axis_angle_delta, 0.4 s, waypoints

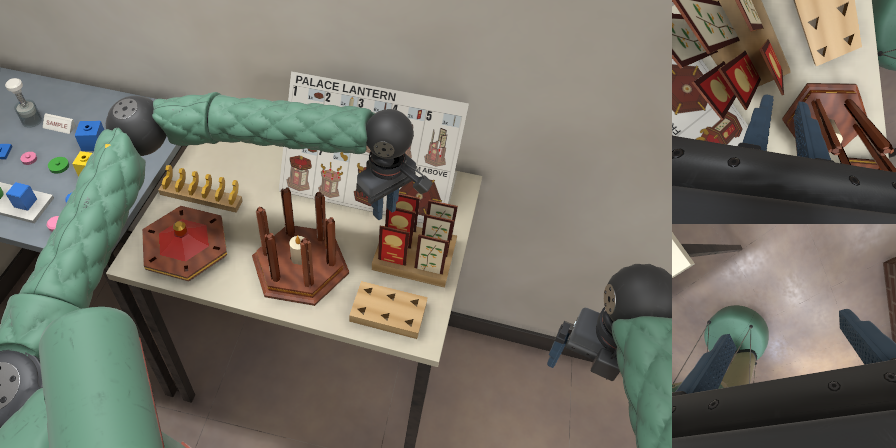R 510 -537 340, 0 0 -100, 0 -100 0, 110. L 745 -76 215, 0 0 -100, -91 41 0, 24. Base. Camera -48 -439 1236, 54 33 -78, 50 -87 -2

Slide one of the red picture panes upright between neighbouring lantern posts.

right position: 0.0 0.0 0.0; rotation: 0.99 -0.11 0.04 0.1
left position: 1.2 -2.1 -2.3; rotation: 0.00 -0.01 1.00 31.4
base: 0.0 0.0 0.0
